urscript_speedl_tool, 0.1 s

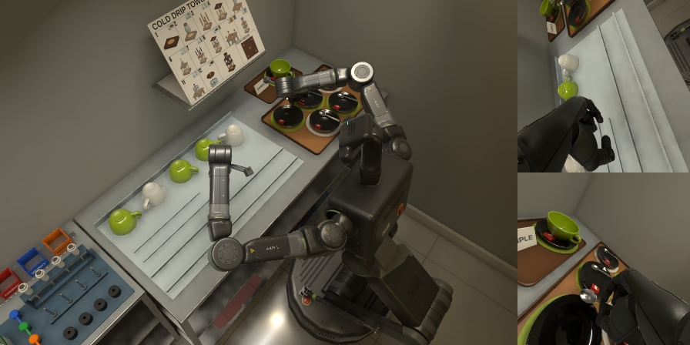R 175 1193 1254, 11 99 9, 58 -14 81, 0, tips 17 37 106, 19 52 107, 7 44 68, -10 41 61, -21 40 55. L -144 1127 725, -32 87 -37, -21 -44 -87, 13, tips 17 -27 107, 17 -67 108, 6 -43 74, -10 -40 66, -21 -39 60. Base. Camera 1284, 0 81 58, 100 0 0

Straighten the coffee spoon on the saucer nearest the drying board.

speedl(in_tool([0.008, -0.009, -0.005, -0.21, 0.03, 0.24]), a=5) # right
rq_move(255) # right
set_thumb([0.000, 0.000, 0.000]) # right
set_index([0.000, 0.000, 0.000]) # right
set_middle([0.000, 0.000, 0.000]) # right
set_ring([0.000, 0.000, 0.000]) # right
set_little([0.000, 0.000, 0.000]) # right
speedl(in_tool([-0.003, 0.002, 0.005, 0.00, 0.00, 0.00]), a=5) # left
rq_move(220) # left
set_thumb([0.000, 0.000, 0.000]) # left
set_index([0.000, 0.000, 0.000]) # left
set_middle([0.000, 0.000, 0.000]) # left
set_ring([0.000, 0.000, 0.000]) # left
set_little([0.000, 0.000, 0.000]) # left
set_base([0.000, 0.000, 0.00])
